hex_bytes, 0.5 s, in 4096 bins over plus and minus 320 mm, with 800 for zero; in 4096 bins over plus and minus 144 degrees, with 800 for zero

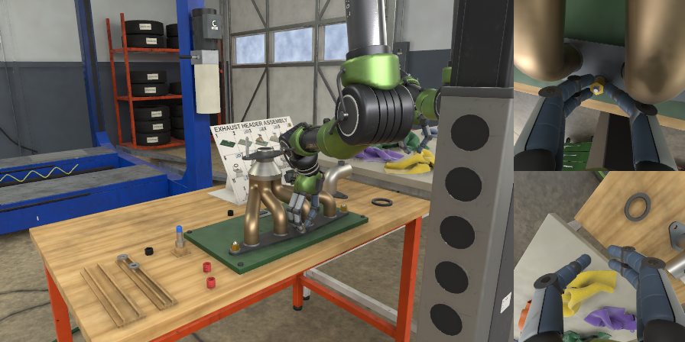R 546 271 1313, 0 100 1, -100 0 3, 23, tips 0 -21 145, 12 19 146, -12 20 147. L 120 406 977, -15 98 -12, 75 20 63, 13, tips 0 14 147, 12 -15 147, -12 -16 147. Base. Camera 453, 0 25 97, 100 1 0

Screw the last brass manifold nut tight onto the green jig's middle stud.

800800800800800800D068008008008008008008008008007FC7FE8047FF815866FFF80076279880088D7B78008917BE800800800
